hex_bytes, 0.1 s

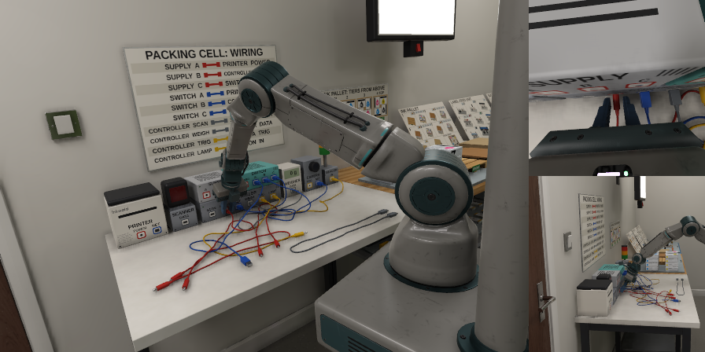R -174 382 1059, -25 88 40, 86 1 52, 22. Base. Camera 415, -3 25 97, 99 10 0

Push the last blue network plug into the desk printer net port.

80780279F800800800CDD800800800
